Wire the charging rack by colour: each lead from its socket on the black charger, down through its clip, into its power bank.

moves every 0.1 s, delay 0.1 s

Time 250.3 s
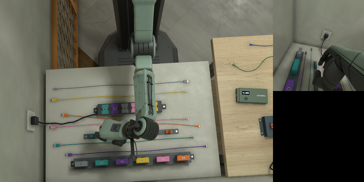C578 R466822263487596474410500543009t522537628i524577631m508552590r487549580e505786353

R449519514495530501500
R450517515495530501500
R452515515495529500500
R455513516496530500500
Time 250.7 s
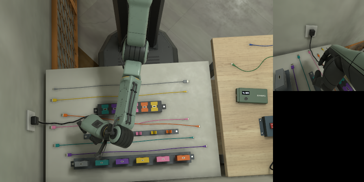C578 R444830270475594475439504579009t522537628i524577631m508552590r487549580e497783346

R457509518497530499500
R460506519498530499500
R462504520499530498500
R466504519500528498500
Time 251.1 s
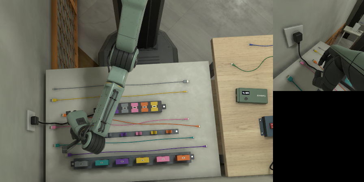C578 R425834279467593485481508598009t522537628i524577631m508552590r487549580e485776337

R474508516501522499500
R482513512501515499500
R491514507500508499500
R498512503500503500500
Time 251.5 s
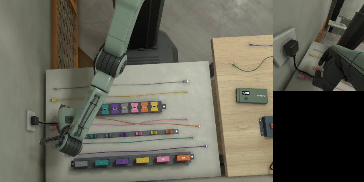C578 R416839285466594495506508600009t522537628i524577631m508552590r487549580e476770332

R500507501
hold
hold
R500505503
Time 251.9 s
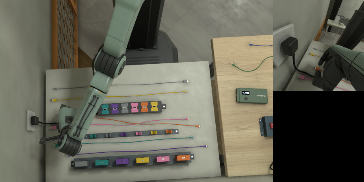C578 R416841285466594495507508599009t522537628i524577631m508552590r487549580e476769332

R500511507
R500518511
R500522513
R501522513500500499500
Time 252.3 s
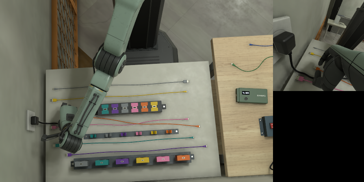C578 R416848289466594495507508599009t522537628i524577631m508552590r487549580e476771334

R501521512
R500516507
R500512503
R500507500
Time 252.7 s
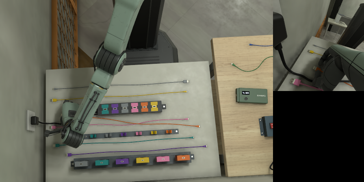C578 R416856293467594495507507599009t522537628i524577631m508552590r487549580e476772335

R500505500
hold
hold
Rt500501500i500498500
Rt500505500i500495500
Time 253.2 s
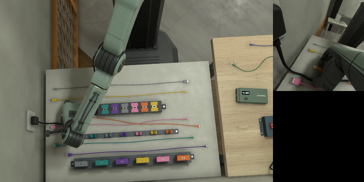C578 R416857293467594495507507599009t522537628i524577630m508552590r487549580e476771335

hold
Rt500503500i500495500
Ri500495500
Rt500501500i501495500
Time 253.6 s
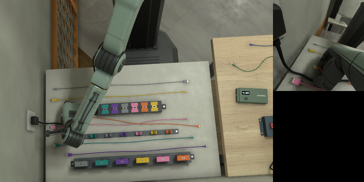C578 R416857293467594495507508599002t522541629i524571631m508552590r487549580e476771335

Rt500498500i500499500
Rt501502498i501498498m500500499r500500499
Rm500500497r500500497
Rt501504499i501496499m500499496r500500496
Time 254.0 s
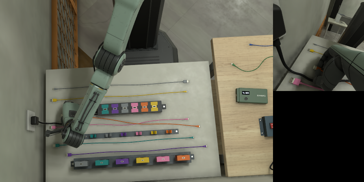C578 R416857293467594495507508599001t523540628i525569630m508552589r487549579e476771335

Rt500504499i500496499m500500496
Rm500500496r500500497
Rt500506498i500495498m500500496r500500497
R500501500t500504498m500500496r500500497
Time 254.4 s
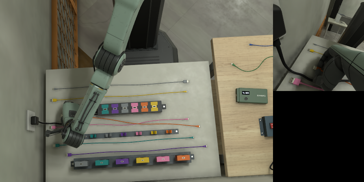C578 R416857293467594495507508599001t522541628i524569631m508552583r487549574e476771335

Rt501505498m500500496r500500497
Rt501506498m500500496r500501497
Ri501494497m500500497r500501497
Rt501508497i502493496m500501497r500501497
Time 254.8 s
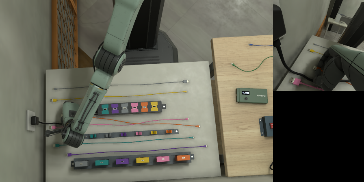C578 R416857293467594495507508599001t522541628i524569631m508552579r487549571e476771335

Ri502492496
Rt501509496i502491495m500501498r499501498
Rm500501499r499502499
hold
R499499501r500501499
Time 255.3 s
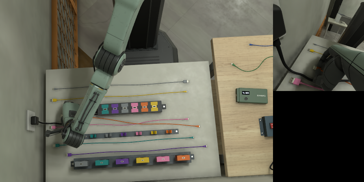C578 R416857293467594495507508599001t523541628i525569631m508554576r486551568e476771335

R497497504
R494496510t500506498i500494497
R490497515t500504499i500496498
R489500517r500500501
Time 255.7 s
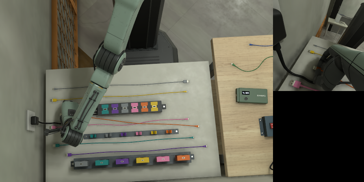C578 R414856296467594495507508599002t522541629i524569631m508554576r486552567e476774339

R490502515t501504498
R493504511
R496504505
hold
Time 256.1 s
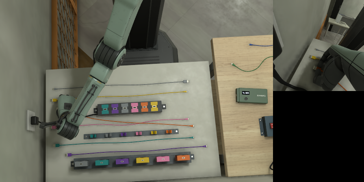C578 R410857301467594495507508599002t523541629i524569631m508554576r486552568e475776342

Ri501495498m500500501
Rt500506498
Rt500507497i501494497m501500500
Rt501506498i501495498m500500499
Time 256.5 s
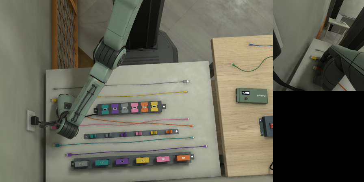C578 R411857301467594495507508599002t523541629i525569631m508554577r486552568e475776342

Rt500502499i500498499
Rt500499500i500501500m499500500
hold
Rt500498500i500502500
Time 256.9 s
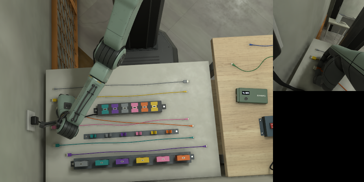C578 R410857301467594495507508599003t523540628i525569631m508554576r486552568e475776342

hold
Rt500496500i499503500
Rt500494500i499507500m500499504r500499503
Rt500497500i499508500m500500507r500497507
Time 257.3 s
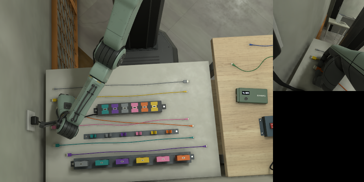C578 R410857301467594495507507599008t523536628i524572630m508554577r486551569e475776342

Ri499507500m500500507r500497508
Rt500502500i499505500m500500507r500498507
Rm500499506r500500505
R500499500m500500503
